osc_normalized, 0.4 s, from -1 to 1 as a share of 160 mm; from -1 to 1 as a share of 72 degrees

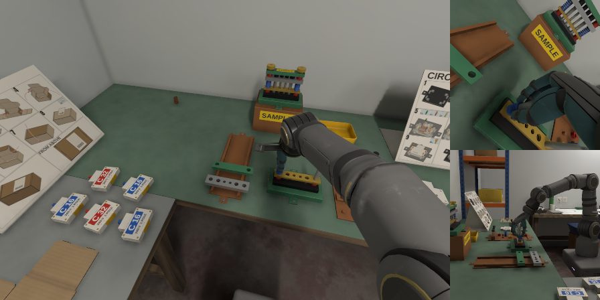R 470 117 882, -10 -2 -100, 100 -1 -10, 12, tips 12 26 105, 19 50 103, 4 51 103. Base. Camera 20 178 1345, 71 17 -69, 23 -97 0

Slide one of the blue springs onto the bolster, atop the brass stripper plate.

[0.000, 0.000, 0.000, 0.000, 0.000, 0.000, 0.62, -0.003, -0.094, 0.025, 0.006, 0.048, 0.014, 0.001, 0.046, 0.016, 0.000, 0.000, 0.000]
